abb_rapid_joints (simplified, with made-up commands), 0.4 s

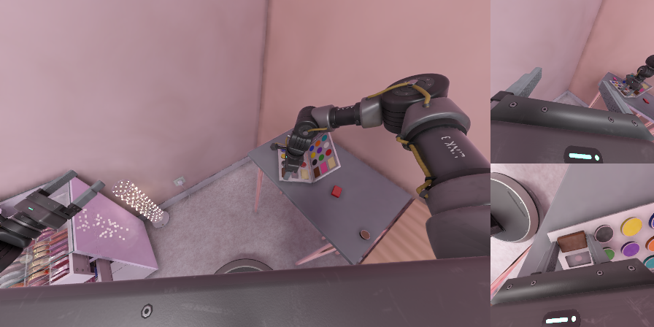R joints 92 24 -125 90 -53 3 -103, 543 -217 25, 1 5 -100, 98 -20 0, 53. L joints -27 30 56 132 -54 9 -116, 392 435 255, 91 -41 -7, -40 -91 9, 110. Torso joints 741. Camera 125 -4 649, 61 -3 -79, -6 -100 0
T_ROB_R: MoveAbsJ [91.7,24.0,-124.6,89.6,-53.2,2.6,-102.7], v10, fine, tool0;
T_ROB_R: g_MoveTo 53.2;
T_ROB_L: MoveAbsJ [-26.6,30.0,55.5,132.2,-54.0,8.8,-116.0], v10, fine, tool0;
T_ROB_L: g_MoveTo 110.0;
Set_torso [740.6];

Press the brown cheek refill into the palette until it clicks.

T_ROB_R: MoveAbsJ [93.3,23.9,-124.5,90.6,-53.9,3.7,-104.9], v40, fine, tool0;
